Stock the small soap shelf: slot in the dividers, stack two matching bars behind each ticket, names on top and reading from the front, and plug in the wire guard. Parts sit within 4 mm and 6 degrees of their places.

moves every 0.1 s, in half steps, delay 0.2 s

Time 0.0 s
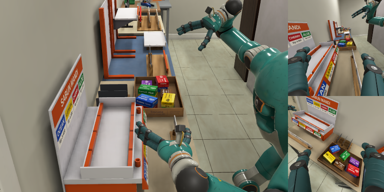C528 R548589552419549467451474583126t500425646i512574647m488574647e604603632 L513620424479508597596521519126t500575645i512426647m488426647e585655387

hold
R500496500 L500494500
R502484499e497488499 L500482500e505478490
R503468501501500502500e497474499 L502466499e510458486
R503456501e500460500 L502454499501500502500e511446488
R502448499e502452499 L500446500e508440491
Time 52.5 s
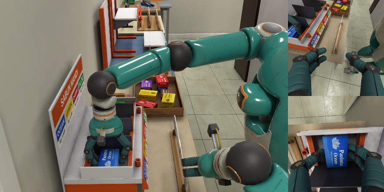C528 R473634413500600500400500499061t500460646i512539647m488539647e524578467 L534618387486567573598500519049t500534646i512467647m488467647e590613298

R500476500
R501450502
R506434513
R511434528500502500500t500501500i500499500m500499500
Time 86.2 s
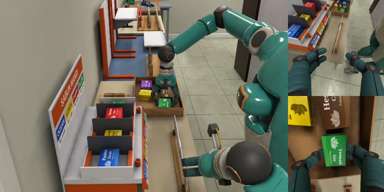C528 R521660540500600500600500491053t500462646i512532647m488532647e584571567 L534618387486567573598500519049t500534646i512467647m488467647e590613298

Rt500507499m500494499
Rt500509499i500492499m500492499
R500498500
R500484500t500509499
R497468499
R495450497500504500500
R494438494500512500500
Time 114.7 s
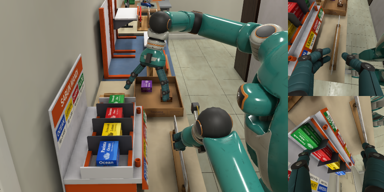C528 R503611481478594475588508453126t500424646i512574647m488574647e558570556 L531626422494573568600501509028t500523645i512478646m488478646e555618320

R549500610484520503500 L493516578494508500500
R548496607484518503500 L492512563496506501500
R541496592486516502500 L495508544498504501500
R531498574490514501500 L498506526498502501500
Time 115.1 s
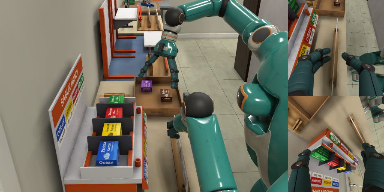C528 R513611505472590467580503440126t500424646i512574647m488574647e592552565 L529629439498576565600500503028t500523645i512478646m488478646e544619337

R516498545494510502500 L499504511
R505500517498504501500
R501500502
hold
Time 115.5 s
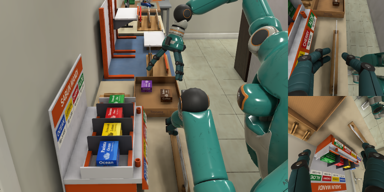C528 R518611515469588465575500434126t500424646i512574647m488574647e603541562 L529630443499577564600500502028t500523645i512478646m488478646e542619340

hold
hold
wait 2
L499510504496500499500t500498500i500501500m500501500
L499524511492502500500t500489497i500508498m500508498
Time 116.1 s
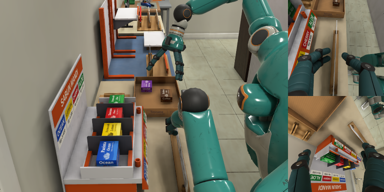C528 R518611515469588465575500434126t500424646i512574647m488574647e603541562 L529630443499577564600500502028t500523645i512478646m488478646e542619340

L499534517487502500500t500496499i500503499m500503499e494506527
L499540517485500500500t500488496i500510497m500510497
L500542519485500500500t500503501i500499501m500499501
L499544517485502500500t500501502i500501502m500501502
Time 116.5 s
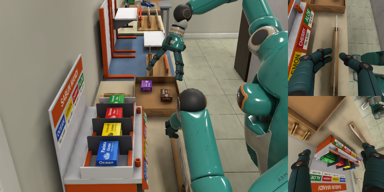C528 R518611515469588465575500434126t500424646i512574647m488574647e603541562 L528637446499582558600500501015t500516644i512483645m488483645e541620345

L498542515489502499500t500500501i500500501m500500501
L500540513492500500500t500500501i500501501m500501501
L501534510t500496500i500505500m500505500
L500524506t500497501
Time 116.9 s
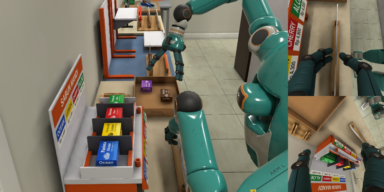C528 R518611515469588465575500434126t500424646i512574647m488574647e603541562 L528646449500586550600500500014t500515645i512484646m488484646e540621350

L501516502t500496501i500505500m500505500
Lt500496500i500505500m500505500
Lt500495500i500505500m500505500
L500500500t500495500i500505500m500505500
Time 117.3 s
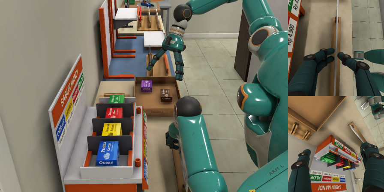C528 R518611515469588465575500434126t500424646i512574647m488574647e603541562 L528650450500587550600500501005t500511646i512490647m488490647e541622351

Lt500498499i500502499m500502499
Lt500488494i500509496m500509496
Lt500478487i500517491m500517491
Lt500473483i500521488m500521488
L500498500i500521489m500520489
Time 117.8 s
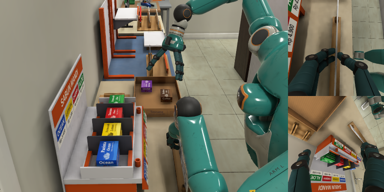C528 R518611515469588465575500434126t500424646i512574647m488574647e603541562 L528650450500587550600500501000t500509645i512492647m488492647e541622351

L500490500i500521489m500521489
L500482500
L500476500
L500474500
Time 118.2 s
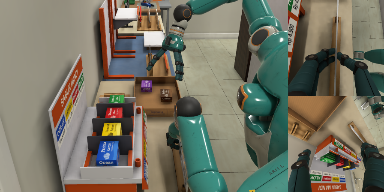C528 R518611515469588465575500434126t500424646i512574647m488574647e603541562 L528649450500587550600500501000t500508645i512492646m488493646e540621351

L500476500
L500480500
L500488500
hold
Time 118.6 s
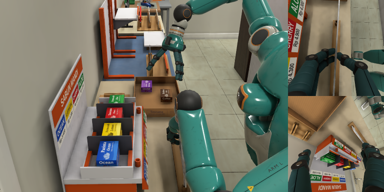C528 R518611515469588465575500434126t500424646i512574647m488574647e603541562 L528644450500587550600500501000t500508645i512492646m488493646e538619351

hold
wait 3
L485480500
L469460501e486480509
L456442499501498502500
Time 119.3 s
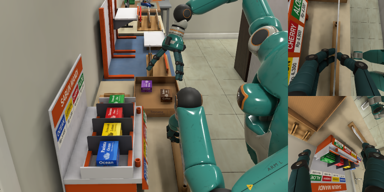C528 R518611515469588465575500434126t500424646i512574647m488574647e603541562 L528643450500587550600500501000t500508645i512492646m488493646e537618352

L451434498
L443428499499496503500
L441432499
L439442500501498502500
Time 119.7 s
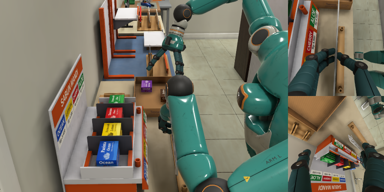C528 R518611515469588465575500434126t500424646i512574647m488574647e603541562 L518630450498586550600501502000t500508645i512492646m488492646e532609354

L439456498501498504500
L439474498
L441486499
L450494501
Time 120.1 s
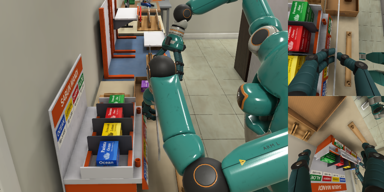C528 R518611515469588465575500434126t500424646i512574647m488574647e603541562 L505619449496587550600503503000t500508645i512492646m488493646e528600357

L460500500
L472500498e499500509
L485500498
L494500500
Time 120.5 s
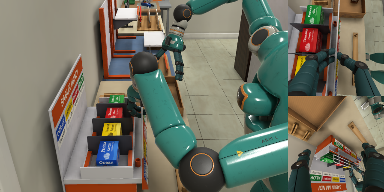C528 R518611515469588465575500434126t500424646i512574647m488574647e603541562 L495618449496587550600503503000t500508645i512492646m488492646e527598359

hold
hold
hold
hold
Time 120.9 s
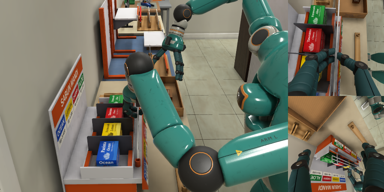C528 R518611515469588465575500434126t500424646i512574647m488574647e603541562 L493618449496586550600503503000t500508645i512492646m488493646e527598360

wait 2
L500504500
L500508500
L500512500
L500512500499502503500
L500512500
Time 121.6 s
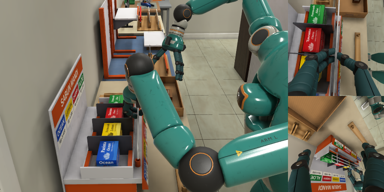C528 R518611515469588465575500434126t500424646i512574647m488574647e603541562 L493619449496587550600503504000t500508645i512492646m488493646e527599360

L500512500500500500500
L500510500
L500510500
hold
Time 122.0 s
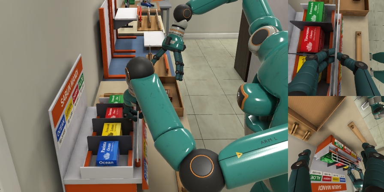C528 R518611515469588465575500434126t500424646i512574647m488574647e603541562 L493622449495587550600504503000t500508645i512492646m488492646e528600359

hold
hold
L500502500
L500508500t500475485
L500512500
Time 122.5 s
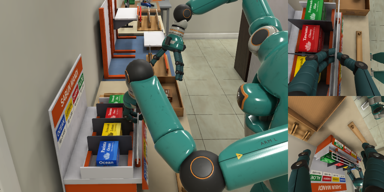C528 R518611515469588465575500434126t500424646i512574647m488574647e603541562 L493623449495587550600504503000t500508645i512492646m488492646e528600359

L500514500
L500514500
L499512498
hold
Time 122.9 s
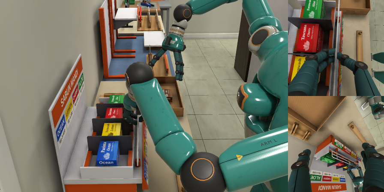C528 R518611515469588465575500434126t500424646i512574647m488574647e603541562 L493625449495587550600504503000t500508645i512492646m488492646e528602359

hold
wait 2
L500506500
L500500500
L500498500
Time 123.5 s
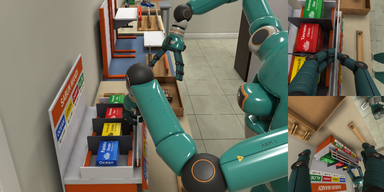C528 R518611515469588465575500434126t500424646i512574647m488574647e603541562 L493625449495586550600504503000t500508644i512492646m488492646e528602359

hold
hold
hold
L502502499t500481490i500517492m500516492
L504502499t500493497i500506498m500506498
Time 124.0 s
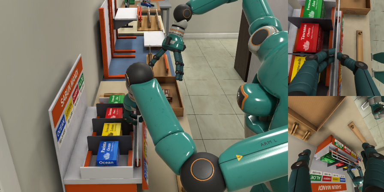C528 R518611515469588465575500434126t500424646i512574647m488574647e603541562 L493625449495587550600504503000t500508645i512492646m488492646e528601359

Lt500501500i500499500m500499500
L504498499t500502500i500498500m500498500
L503490497t500503500i500497500m500497500
L505478494t500504499i500497499m500497499
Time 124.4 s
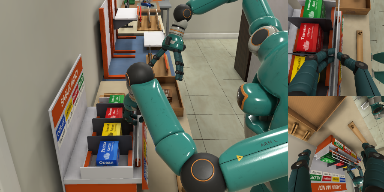C528 R518611515469588465575500434126t500424646i512574647m488574647e603541562 L494625449495587550600504503003t500510645i512490647m488490647e528601359

L513466488503500503500t500507500i500494499m500494499
L521460479506498506500t500504501i500496500m500496500
L535460470511498509500t500511501i500489500m500489499
L546462465515496514500t500518501i500483501m500483500e520522443
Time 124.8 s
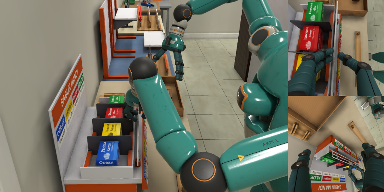C528 R518611515469588465575500434126t500424646i512574647m488574647e603541562 L496618447493585552600506504014t500515645i512485646m488484646e528600355

L553466461518496517500t500524500i500477500m500477500e528530437
L556468459521496519500t500521500i500480500m500481500e534532435
L552472465518496517500
L542480472514498512500m500494500
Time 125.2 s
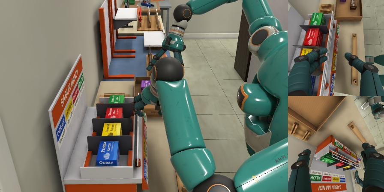C528 R518611515469588465575500434126t500424646i512574647m488574647e603541562 L507610439481576562598518508058t500538646i512464647m488463647e534605342

L522488485508500506500
hold
L499500503500500500500i500499500
L499502503
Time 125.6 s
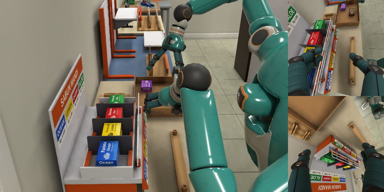C528 R518611515469588465575500434126t500424646i512574647m488574647e603541562 L512607435475571566597524511069t500544646i512458647m488457647e538608336

hold
hold
hold
L500500500
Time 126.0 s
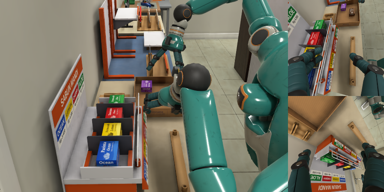C528 R518611515469588465575500434126t500424646i512574647m488574647e603541562 L512607435475571566597524511069t500544646i512457647m488457647e538608336

hold
hold
hold
hold
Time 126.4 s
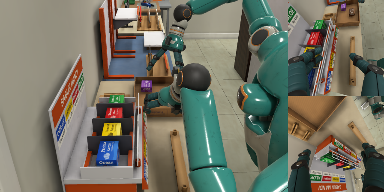C528 R518611515469588465575500434126t500424646i512574647m488574647e603541562 L512607435475571566597524511069t500544646i512457647m488457647e538608336

hold
hold
hold
hold
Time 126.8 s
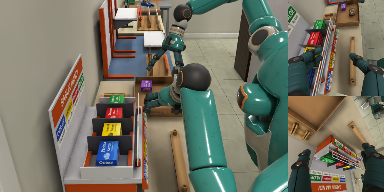C528 R518611515469588465575500434126t500424646i512574647m488574647e603541562 L512607435475571566597524511069t500544646i512457647m488457647e538608336

done
